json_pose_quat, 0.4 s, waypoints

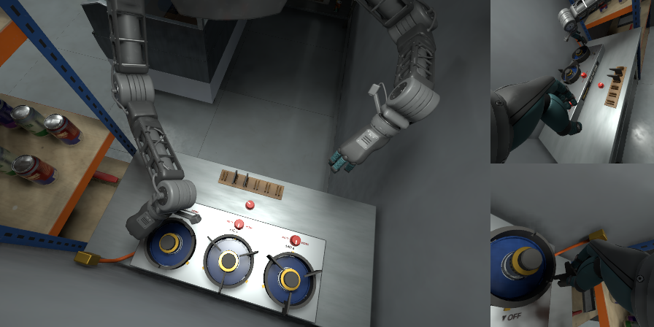R 589 -283 177, -29 -28 -92, 66 -75 2, 0, tips 14 40 123, 21 54 125, 6 53 125, -10 43 56. L 486 286 313, 3 7 -100, -52 85 5, 36, tips 15 -22 124, 24 -72 126, 7 -72 126, -10 -40 66. Base. Camera 744 -35 917, -41 7 -91, 8 100 4
{"right": {"position": [0.589, -0.283, 0.177], "rotation": [0.081, 0.917, 0.342, -0.187], "gripper": 0.000, "thumb": [0.014, 0.040, 0.123], "index": [0.021, 0.054, 0.125], "middle": [0.006, 0.053, 0.125], "ring": [-0.010, 0.043, 0.056]}, "left": {"position": [0.486, 0.286, 0.313], "rotation": [0.024, -0.268, 0.963, 0.032], "gripper": 0.036, "thumb": [0.015, -0.022, 0.124], "index": [0.024, -0.072, 0.126], "middle": [0.007, -0.072, 0.126], "ring": [-0.010, -0.040, 0.066]}, "base": [0.000, 0.000, 0.000]}

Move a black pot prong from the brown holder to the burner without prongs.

{"right": {"position": [0.590, -0.285, 0.177], "rotation": [0.081, 0.918, 0.339, -0.187], "thumb": [0.017, 0.075, 0.103], "index": [0.020, 0.036, 0.116], "middle": [0.004, 0.034, 0.113]}, "left": {"position": [0.486, 0.286, 0.314], "gripper": 0.035, "thumb": [0.015, -0.021, 0.124], "ring": [-0.010, -0.041, 0.066]}}
